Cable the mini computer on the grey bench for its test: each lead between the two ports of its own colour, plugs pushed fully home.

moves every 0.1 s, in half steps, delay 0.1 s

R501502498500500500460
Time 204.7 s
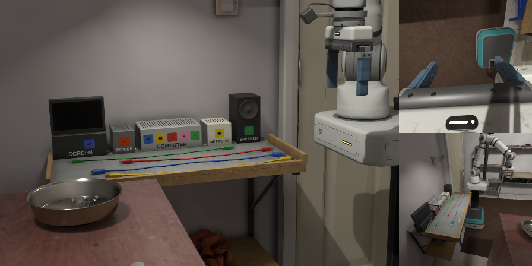C513 R575539521500600499475500597110e606439593

R498504500500502500460
R497506505500504500460
R489512521500514502460
R480518542499528504460
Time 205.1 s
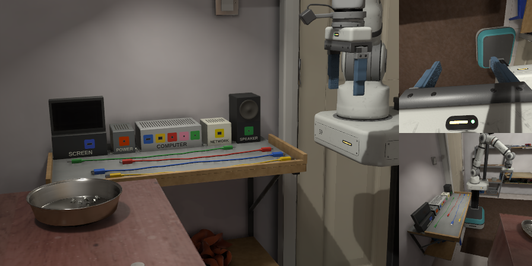C513 R574540523499600499479500598086e606439594

R468526570500544506460
R457534591500558508460
R453540605502566510460
R449542608504568509465
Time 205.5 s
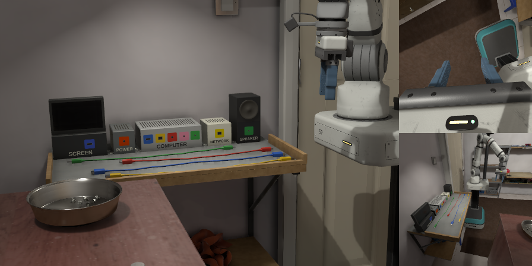C513 R565546541494600500518501598050e606437603

R450542610504568509500
R450544610504570509500
R450542612506570509500
R450542610508570508500
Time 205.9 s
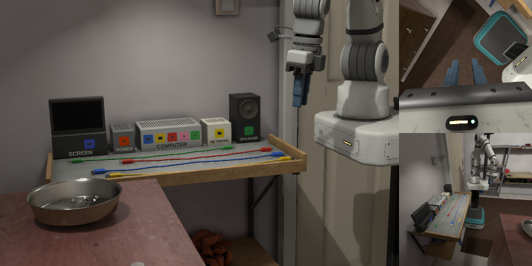C513 R555555564490599507563501578024e606436609

R450544610510570508500
R450544610510570506500
R450542610510570506500
R448542610511570503500
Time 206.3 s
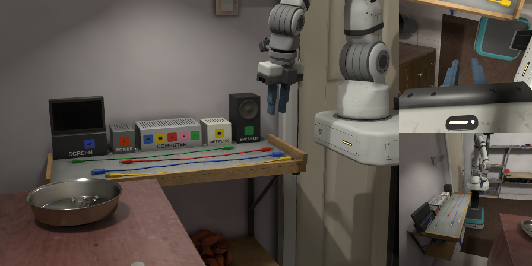C513 R544563588493598517593500538024e599437609

R448544612511568503500
R448544610511568501500
R450542610513570501500
R448542610512570499500
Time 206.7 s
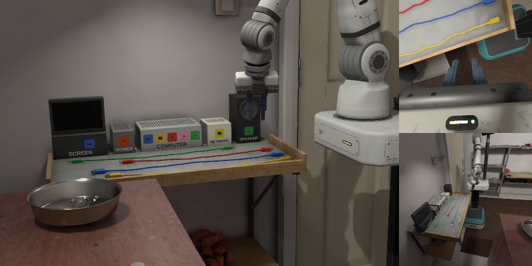C513 R534572611503597525599499489024e584441610

R446544613512570497500
R446544613510570498500
R448544612510568498500
R448542612511568495500
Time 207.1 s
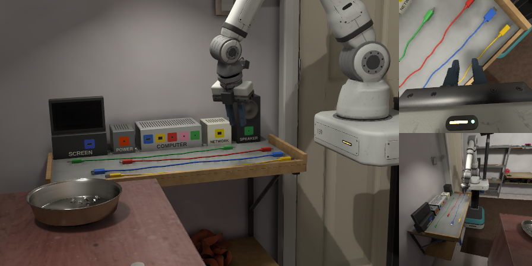C513 R523580634519595526582499442024e565449619

R448542610509568494500
R449544608506568492500
R455540598506560492500
R463532582505550495500
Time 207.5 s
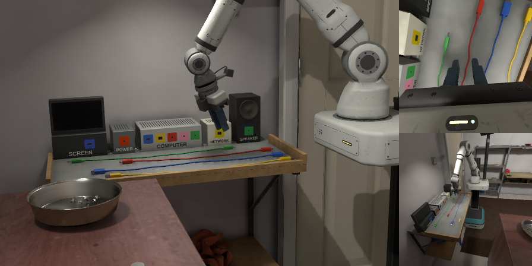C513 R513589657535592517546499411024e549461633

R475522554503534497500
R487512528502518500500
R494506508502506500500
R498502500
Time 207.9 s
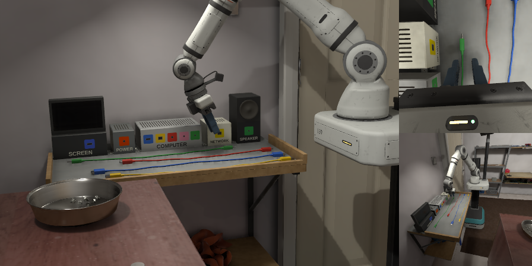C513 R509591665539591512530499405024e545467640

hold
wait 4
R501502496
hold
hold
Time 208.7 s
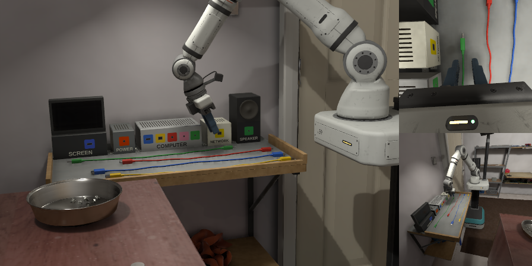C513 R509592665539591512531500405024e545467639

R501502498
hold
B499500500
B491500500
B480500500
B473500500
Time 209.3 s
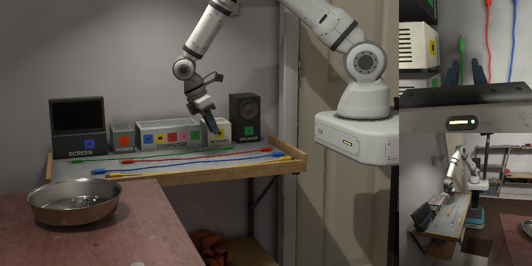C513 R511592665539591512531500405024e549467640

B476500500
B487500500
hold
hold
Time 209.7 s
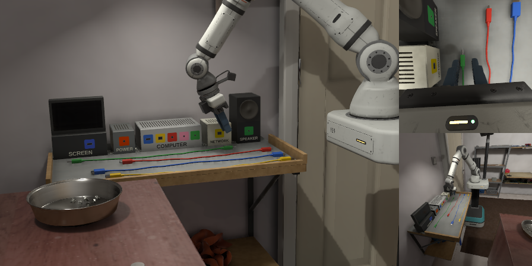C513 R519591667539591512531500405024e555467642

R501502498
hold
hold
hold
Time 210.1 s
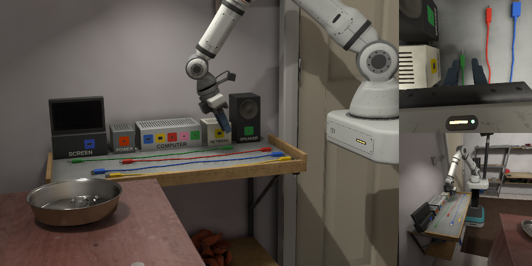C513 R519592667539591512531500405024e555467642

hold
R502510501
R501524504
R501538504
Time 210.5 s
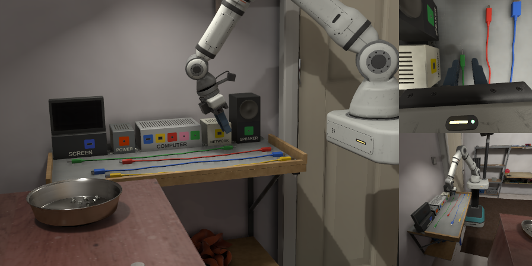C513 R519593667539591512531500405024e554468643

R501548504
R501548504
R500544502
R500534500
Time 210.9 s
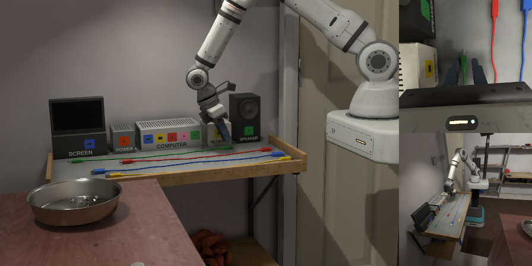C513 R519602669539591512531500405024e549474644

R500526498
R501516498
R501510498
R501504498500498500500
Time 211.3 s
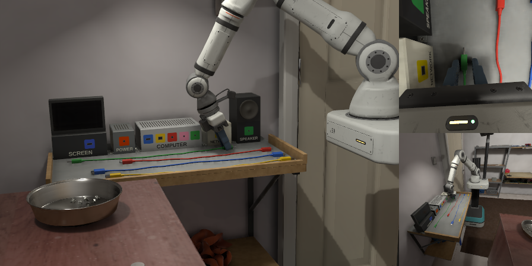C513 R519607669539591512531500405024e548476645

hold
hold
R501504498500500500476
hold
hold
